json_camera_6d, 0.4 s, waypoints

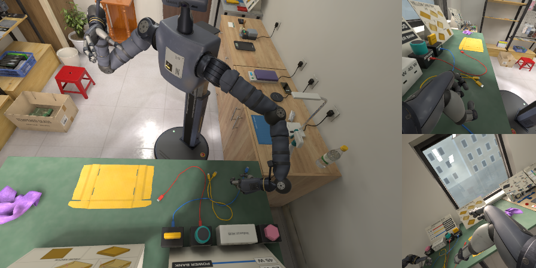R -367 -326 708, 69 72 3, -54 55 -64, 96, tips 15 -12 123, 21 106 124, 4 106 125, -13 107 122, -28 104 102. L 181 219 917, -38 -9 92, 90 -28 34, 16, tips 17 -25 106, 17 -69 108, 7 -43 74, -10 -40 66, -21 -39 59. Base. Camera 917, 13 -57 -81
{"right": {"position": [-0.367, -0.326, 0.708], "rotation": [0.482, -0.421, -0.768, -0.542, 0.545, -0.639], "gripper": 0.096, "thumb": [0.015, -0.012, 0.123], "index": [0.021, 0.106, 0.124], "middle": [0.004, 0.106, 0.125], "ring": [-0.013, 0.107, 0.122], "little": [-0.028, 0.104, 0.102]}, "left": {"position": [0.181, 0.219, 0.917], "rotation": [-0.225, -0.957, -0.182, 0.899, -0.276, 0.341], "gripper": 0.016, "thumb": [0.017, -0.025, 0.106], "index": [0.017, -0.069, 0.108], "middle": [0.007, -0.043, 0.074], "ring": [-0.010, -0.040, 0.066], "little": [-0.021, -0.039, 0.059]}, "base": [0.000, 0.000, 0.000]}

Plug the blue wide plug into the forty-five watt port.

{"right": {"position": [-0.367, -0.326, 0.708], "rotation": [0.482, -0.421, -0.768, -0.542, 0.545, -0.639], "gripper": 0.096, "thumb": [0.015, -0.012, 0.123], "index": [0.021, 0.106, 0.124], "middle": [0.004, 0.106, 0.125], "ring": [-0.013, 0.107, 0.122], "little": [-0.028, 0.104, 0.102]}, "left": {"position": [0.230, 0.203, 0.940], "rotation": [0.078, -0.997, 0.008, 0.991, 0.079, 0.106], "gripper": 0.016, "thumb": [0.017, -0.025, 0.106], "index": [0.017, -0.069, 0.108], "middle": [0.007, -0.043, 0.074], "ring": [-0.010, -0.040, 0.065], "little": [-0.022, -0.039, 0.058]}, "base": [0.000, 0.000, 0.000]}
